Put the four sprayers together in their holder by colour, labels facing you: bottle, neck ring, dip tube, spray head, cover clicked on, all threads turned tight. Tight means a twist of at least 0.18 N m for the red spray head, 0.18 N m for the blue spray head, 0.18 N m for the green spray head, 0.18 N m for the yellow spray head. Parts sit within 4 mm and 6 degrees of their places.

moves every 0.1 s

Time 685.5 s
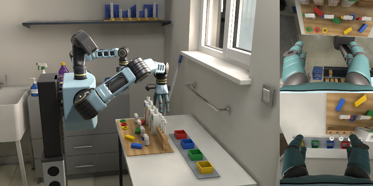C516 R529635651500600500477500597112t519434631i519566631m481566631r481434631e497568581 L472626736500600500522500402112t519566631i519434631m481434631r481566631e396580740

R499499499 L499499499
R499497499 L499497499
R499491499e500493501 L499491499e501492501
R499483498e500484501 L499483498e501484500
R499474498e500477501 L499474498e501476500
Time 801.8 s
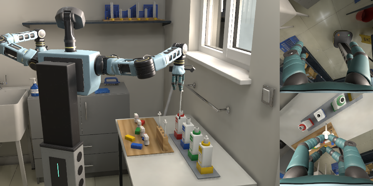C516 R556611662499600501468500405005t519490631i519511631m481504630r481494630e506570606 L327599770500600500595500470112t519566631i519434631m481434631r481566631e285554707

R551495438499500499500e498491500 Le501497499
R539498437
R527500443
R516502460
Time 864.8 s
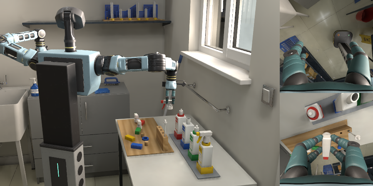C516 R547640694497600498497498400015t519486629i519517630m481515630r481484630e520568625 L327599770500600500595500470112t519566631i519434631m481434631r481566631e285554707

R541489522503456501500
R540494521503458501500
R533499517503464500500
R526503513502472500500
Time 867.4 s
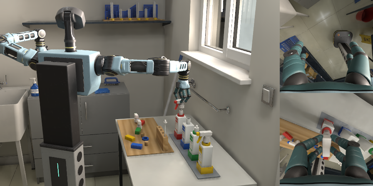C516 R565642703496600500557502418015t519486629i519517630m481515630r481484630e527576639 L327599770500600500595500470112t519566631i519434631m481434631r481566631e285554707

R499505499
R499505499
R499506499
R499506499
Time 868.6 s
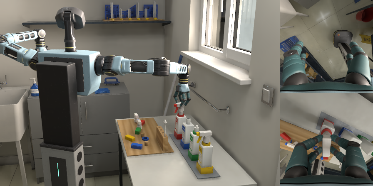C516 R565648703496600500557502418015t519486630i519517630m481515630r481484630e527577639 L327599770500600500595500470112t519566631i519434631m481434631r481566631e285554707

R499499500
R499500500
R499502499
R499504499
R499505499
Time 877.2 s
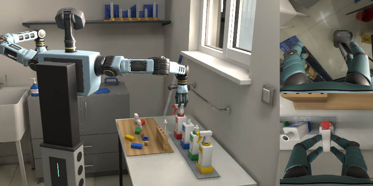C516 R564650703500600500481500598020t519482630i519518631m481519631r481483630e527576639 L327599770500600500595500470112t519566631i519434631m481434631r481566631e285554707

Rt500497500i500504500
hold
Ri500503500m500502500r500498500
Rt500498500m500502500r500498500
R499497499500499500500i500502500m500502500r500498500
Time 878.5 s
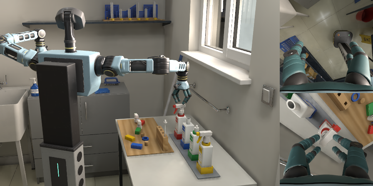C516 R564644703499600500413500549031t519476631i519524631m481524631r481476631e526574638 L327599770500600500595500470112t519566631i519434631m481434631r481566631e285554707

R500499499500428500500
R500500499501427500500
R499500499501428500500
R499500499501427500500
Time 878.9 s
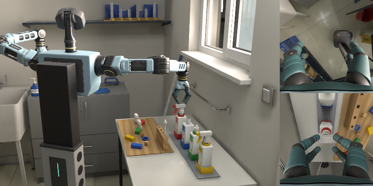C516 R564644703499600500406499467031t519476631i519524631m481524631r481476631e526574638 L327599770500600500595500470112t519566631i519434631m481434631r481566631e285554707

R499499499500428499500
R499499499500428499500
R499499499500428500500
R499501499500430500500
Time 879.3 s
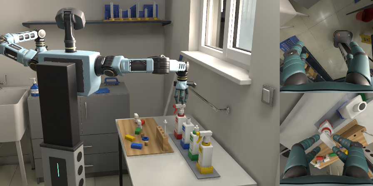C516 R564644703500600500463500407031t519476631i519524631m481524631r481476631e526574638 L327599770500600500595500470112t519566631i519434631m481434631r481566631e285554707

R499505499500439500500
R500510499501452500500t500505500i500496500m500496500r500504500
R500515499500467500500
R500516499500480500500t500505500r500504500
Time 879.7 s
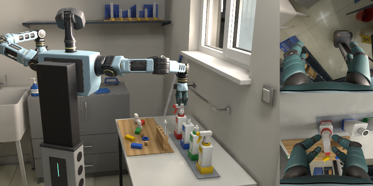C516 R564647703500600500516500401024t519480631i519521631m481521631r481479631e526575638 L327599770500600500595500470112t519566631i519434631m481434631r481566631e285554707

R499512499500490500500t500504500i500496500m500496500r500504500
R499506499501500500500i500496500m500496500r500504500
R499502499501514500500
R499501499500529500500t500507497i500491497m500491497r500509497
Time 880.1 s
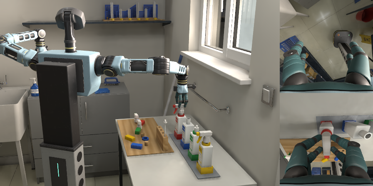C516 R564650703500600500513500401020t519482631i519518631m481518631r481482631e527575639 L327599770500600500595500470112t519566631i519434631m481434631r481566631e285554707

R499502499500545500500t500516493i500480491m500479491r500521491
R499501500500557500500t500520491i500474487m500474487r500526487
R500501499500564500500t500517493i500476489m500476489r500523489
R500500499500566500500i500477489m500477489
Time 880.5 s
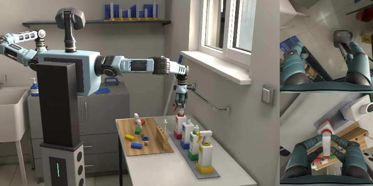C516 R564650703500600500450500413016t519485630i519517630m481517630r481485630e527575639 L327599770500600500595500470112t519566631i519434631m481434631r481566631e285554707

R500500499500566500500t500516493r500521490
R499501499500566500500
R499501499500567500500
R499501499499567500500
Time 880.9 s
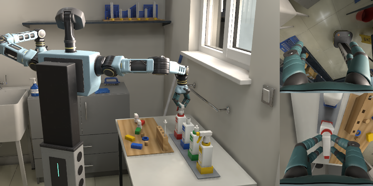C516 R564650703500600500404500473016t519485630i519517630m481517630r481485630e527575639 L327599770500600500595500470112t519566631i519434631m481434631r481566631e285554707

R499500499499567500500
R500501499500566500500
R500501499500566500500
R499501499500566500500
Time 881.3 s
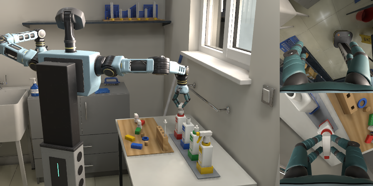C516 R564650703500600500412500548016t519485630i519517630m481517630r481485630e527575639 L327599770500600500595500470112t519566631i519434631m481434631r481566631e285554707

R499501499500567500500
R499501499500564500500e500504500 Le499500500
R499501499500555500500
R499500499500543501500t500511496i500484494m500484494r500514494
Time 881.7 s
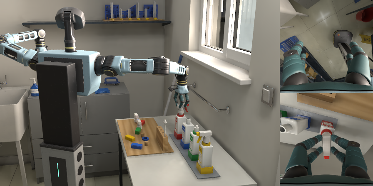C516 R564650703501600500465500594016t519485630i519517630m481517630r481485630e527576639 L327599770500600500595500470112t519566631i519434631m481434631r481566631e285554707

R500500499500526501500t500503499i500496499m500496499r500503499
R500500499500513501500t500498500i500502500m500502500r500498500
R499501499500504500500t500496500i500504500m500504500r500497500
Rt500496500i500505500m500504500r500496500
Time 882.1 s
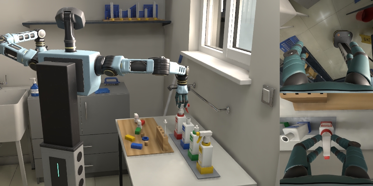C516 R564650703500600500482500598022t519481630i519519630m481520630r481482630e527576639 L327599770500600500595500470112t519566631i519434631m481434631r481566631e285554707

R499500499m500503500
Ri500501500m500501500
Rt500498500i500501500m500501500r500498500
Rt500497500i500501500m500502500r500497500
R500494499500497500500m500502501r500497501
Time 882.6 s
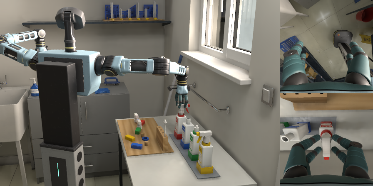C516 R564650703500600500482500598029t519477631i519522630m481522630r481478630e527576639 L327599770500600500595500470112t519566631i519434631m481434631r481566631e285554707

R500487499500493500500i500502501
R499482499500483500500
R499482499500472500500
R499486499500457500500
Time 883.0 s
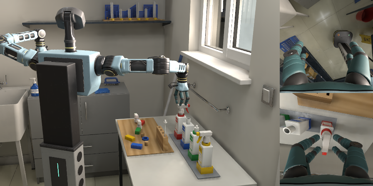C516 R564645703500600500461500592032t519476631i519524631m481524631r481476631e526575638 L327599770500600500595500470112t519566631i519434631m481434631r481566631e285554707

R499492499500443500500
R499497499500434500500
R499499499500430500500
R500499499500429500500
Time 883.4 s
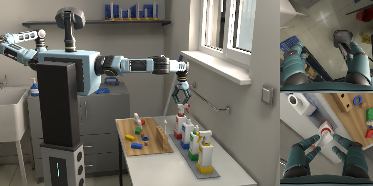C516 R564644703500600500408500540032t519476631i519524631m481524631r481476631e526574638 L327599770500600500595500470112t519566631i519434631m481434631r481566631e285554707

R500499499500428500500
R499500499500428500500
R499500499500428500500
R499500499500428500500
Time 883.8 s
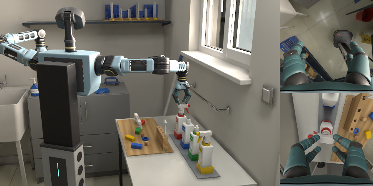C516 R564644703500600500409500458032t519476631i519524631m481524631r481476631e526574638 L327599770500600500595500470112t519566631i519434631m481434631r481566631e285554707

R499499499500428500500
R499499499501428500500
R499499499501429500500
R500503499501436500500
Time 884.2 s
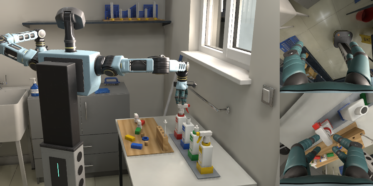C516 R564644703500600500471500404032t519476631i519524631m481524631r481476631e526574638 L327599770500600500595500470112t519566631i519434631m481434631r481566631e285554707

R500508499500445500500t500501501i500497500m500497500r500502500
R499513499500460500500t500504501i500494500m500495500r500505500
R499517499500473500500m500495500
R499514499500486500500t500505500i500494500m500495500r500505500
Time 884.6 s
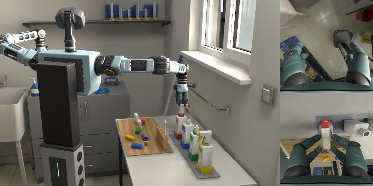C516 R564649703500600500517500401024t519480632i519519631m481519631r481480631e526575639 L327599770500600500595500470112t519566631i519434631m481434631r481566631e285554707

Rt500502499i500497499m500498499r500502499
R499503500500507499500t500510496i500486495m500487495r500513495
R499502499500521499500t500516494i500477490m500477490r500522491
R499502499500538500500t500520492i500472486m500471486r500528487
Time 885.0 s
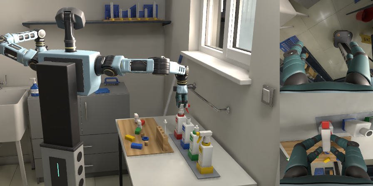C516 R564650703500600500506500400016t519483630i519516630m481516630r481484630e527576639 L327599770500600500595500470112t519566631i519434631m481434631r481566631e285554707

R500501499500552500500t500521491i500469484m500469484r500530485
R500501499500561500500t500519491i500471484m500470484r500528485
R500501499500565500500t500518492i500472485m500472486r500527487
R500501499500566500500i500473486m500473486r500526487
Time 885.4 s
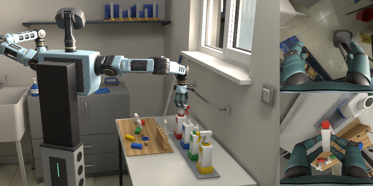C516 R564650703500600500441500419016t519484630i519515630m481516630r481484630e527576639 L327599770500600500595500470112t519566631i519434631m481434631r481566631e285554707

R500501499500566500500t500517493m500473487
R499501499500566500500
R499501499500567500500i500474487r500525488
R499501499500567500500
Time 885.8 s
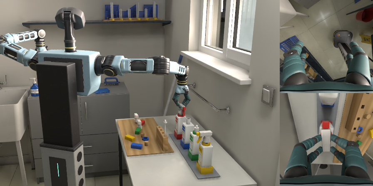C516 R564650703500600500401500483016t519484630i519516630m481516630r481484630e527575639 L327599770500600500595500470112t519566631i519434631m481434631r481566631e285554707

R500501499500567500500m500474487
R500501499500566500500e500505500 Le499500500
R499501498499566500500t500516493r500524488
R499501499499566500500
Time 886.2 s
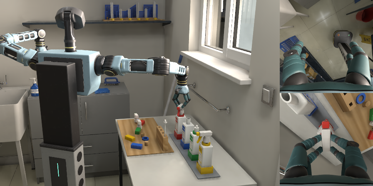C516 R564650703500600500418500557016t519484630i519516630m481516630r481484630e527576639 L327599770500600500595500470112t519566631i519434631m481434631r481566631e285554707

R499501498499566500500
R499501499500560500500
R499501499500550500500t500515494i500476489m500476489r500523490
R499501499500534501500t500507498i500489496m500489496r500511496
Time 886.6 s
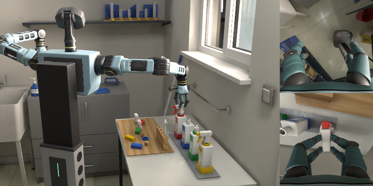C516 R564650703501600500471500596016t519483630i519516630m481516630r481484630e527576639 L327599770500600500595500470112t519566631i519434631m481434631r481566631e285554707

R499501498500519501500t500499500i500501500m500501500r500499500
R499501499500508501500t500497500i500503500m500503500r500497500
Rt500496500i500504500m500504500r500496500
Rt500497500i500504500m500503500r500496500
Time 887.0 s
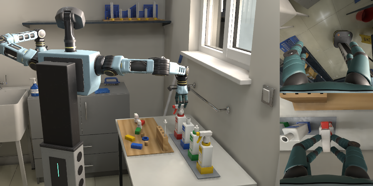C516 R564651703500600500482500598023t519480630i519519631m481520630r481481630e527576639 L327599770500600500595500470112t519566631i519434631m481434631r481566631e285554707

hold
Rt500498500i500503500m500502500r500498500
Ri500503500m500502500r500498500
Rt500498500m500502500
R500495499500498500500m500502501r500498501
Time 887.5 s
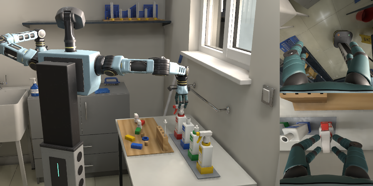C516 R564651703500600500481500598030t519477630i519523631m481523630r481478630e527576639 L327599770500600500595500470112t519566631i519434631m481434631r481566631e285554707

R500489499500494500500t500499501
R500483499500486500500
R499481499500475500500i500501500
R499485499500460500500
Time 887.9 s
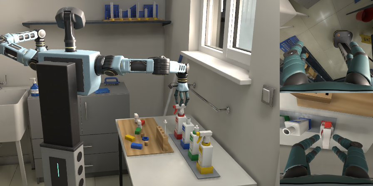C516 R564646703500600500463500593031t519476631i519524631m481524631r481476631e526575638 L327599770500600500595500470112t519566631i519434631m481434631r481566631e285554707

R499491499500445500500
R499496499500435500500
R499499499500430500500
R499500499500428500500
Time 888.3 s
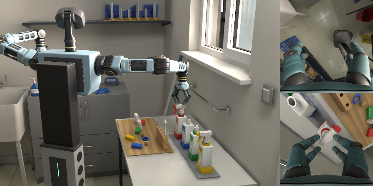C516 R564644703500600500410500543032t519476631i519524631m481524631r481476631e526575638 L327599770500600500595500470112t519566631i519434631m481434631r481566631e285554707

R499500499501427500500
R500499499501427500500
R500499499501427500500
R500499499500428500500
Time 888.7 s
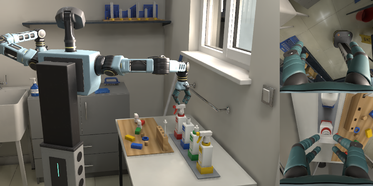C516 R564644703500600500408500460032t519476631i519524631m481524631r481476631e526575638 L327599770500600500595500470112t519566631i519434631m481434631r481566631e285554707

R499500499500428500500
R499500499500428499500
R499500499500427500500
R499501499501433500500
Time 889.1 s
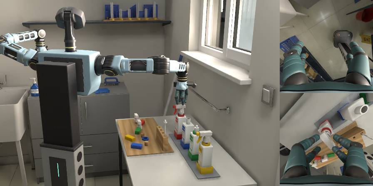C516 R564645703500600500469500405032t519476631i519524631m481524631r481476631e526574638 L327599770500600500595500470112t519566631i519434631m481434631r481566631e285554707

R499506499500442500500
R499512499501457500500t500506500i500495500m500494500r500505500
R499517499500471500500
R500515499500484500500t500506500m500494500r500505500
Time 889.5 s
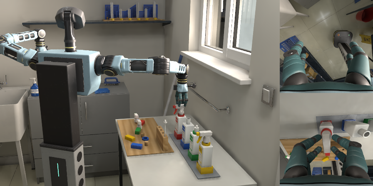C516 R564649703500600500518500402023t519481631i519521631m481520631r481480631e527575639 L327599770500600500595500470112t519566631i519434631m481434631r481566631e285554707

R500509499500492500500t500504500i500496500m500496500r500505500
R500504499500504499500t500505498i500494498m500493497r500506498
R499502499500518500500t500513494i500482493m500480491r500519492
R499502499500535500500t500519491i500473487m500471485r500527486
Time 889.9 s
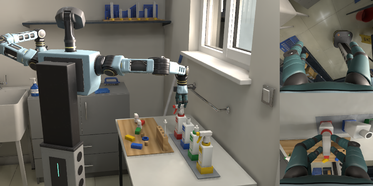C516 R564651703500600500511500401017t519484630i519517630m481517630r481484630e527576639 L327599770500600500595500470112t519566631i519434631m481434631r481566631e285554707

R499501499500549500500t500515493i500477489m500476488r500523489
R500501499500559499500t500514494i500478490m500476489r500522490
R500501499500565499500
R500501499500567500500t500515493i500477489m500475488r500523489
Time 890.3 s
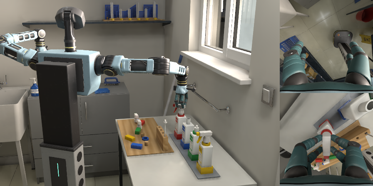C516 R564651703500600500446500416016t519485630i519517630m481516630r481484630e527576639 L327599770500600500595500470112t519566631i519434631m481434631r481566631e285554707

R499501499500567500500
R499501499500567500500
R499501499500567500500
R500501499500567500500t500517493i500475488m500473486r500525487
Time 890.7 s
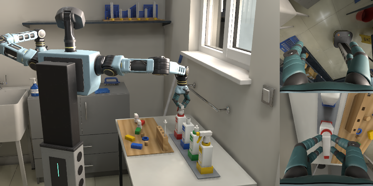C516 R564651703500600500402500478016t519485630i519517630m481516630r481484630e527576639 L327599770500600500595500470112t519566631i519434631m481434631r481566631e285554707

R500501499500567500500i500474487m500472486r500526487
R500501498500567500500
R499501498500567500500
R499501498499566500500
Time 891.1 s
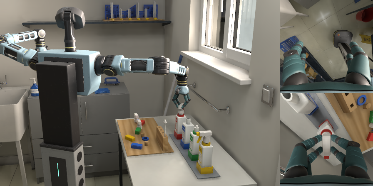C516 R564651703500600501416500554016t519485630i519517630m481516630r481484630e527575639 L327599770500600500595500470112t519566631i519434631m481434631r481566631e285554707

R499501499499566500500
R499501499499562500500
R499501499500553500500e501504499
R499501499500538501500t500509497i500487495m500486495r500513495 Le501498500
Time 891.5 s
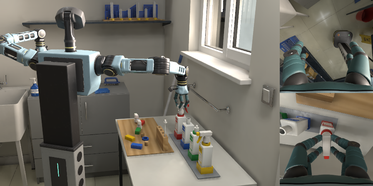C516 R564651703501600500469500595016t519484630i519517630m481516630r481484630e527575639 L327599770500600500595500470112t519566631i519434631m481434631r481566631e285554707

R499501499500522501500t500501500i500501500m500501500r500501500
Rt500498500i500502500m500502500r500498500
R499501499500503500500t500496500i500504500m500504500r500496500
Rt500496500i500504500m500503500r500496500
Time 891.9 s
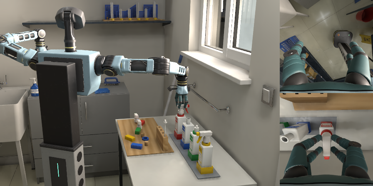C516 R564651703500600500482500598022t519481630i519520630m481520631r481481630e527576639 L327599770500600500595500470112t519566631i519434631m481434631r481566631e285554707

Ri500503500
R500499499i500501500r500498500
Rt500498500i500501500m500502500r500498500
Rt500497500m500502500r500497500
R499494499500497500500i500502501r500497501
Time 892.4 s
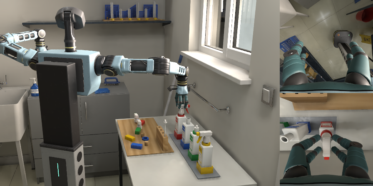C516 R564651703500600500482500598028t519478630i519522630m481522631r481478630e527576639 L327599770500600500595500470112t519566631i519434631m481434631r481566631e285554707

R499487499500493500500t500498501m500502501
R499482499500483500500
R499481499500472500500m500501500
R499486499500457500500
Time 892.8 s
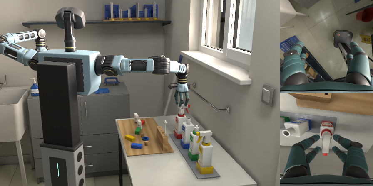C516 R564647703500600500466500594032t519476631i519524631m481524631r481476631e526574638 L327599770500600500595500470112t519566631i519434631m481434631r481566631e285554707

R499492500500444500500
R500497500500434500500
R500499500500430500500e501504500
R500500499500429500500
